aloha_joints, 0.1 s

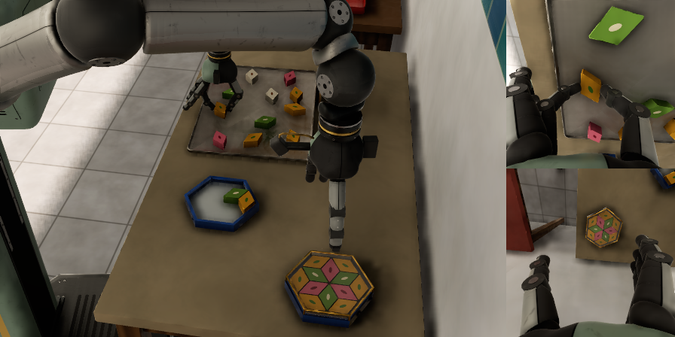R joints 128 29 -141 72 -73 40 34, 630 -341 1092, 0 0 -100, 0 100 0, 126, tips 0 -75 145, 23 74 147, 0 74 147, -23 74 147. L joints 98 57 -123 113 -65 -6 -45, 441 316 831, -1 1 -100, 99 -15 -1, 27, tips 0 23 145, 23 -89 139, 0 -22 147, -23 -90 140. Torso joints 739. Base. Camera 489 -1002 1741, 2 76 -65, 100 -3 0
[1.715, 0.989, -2.147, 1.978, -1.130, -0.098, -0.780, 0.22, 0.000, 0.023, 0.145, 0.023, -0.089, 0.139, 0.000, -0.022, 0.147, -0.023, -0.090, 0.140, 2.240, 0.499, -2.456, 1.250, -1.268, 0.704, 0.598, 1.00, 0.000, -0.075, 0.145, 0.023, 0.074, 0.147, 0.000, 0.074, 0.147, -0.023, 0.074, 0.147, 0.739, 0.000, 0.000, 0.000]

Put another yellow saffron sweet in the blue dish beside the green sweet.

[1.719, 0.991, -2.145, 1.980, -1.134, -0.096, -0.780, 0.10, 0.000, 0.017, 0.143, 0.023, -0.086, 0.141, 0.000, -0.012, 0.144, -0.023, -0.092, 0.138, 2.239, 0.498, -2.456, 1.249, -1.268, 0.705, 0.598, 1.00, 0.000, -0.075, 0.145, 0.023, 0.074, 0.147, 0.000, 0.074, 0.147, -0.023, 0.074, 0.147, 0.738, 0.000, 0.000, 0.000]
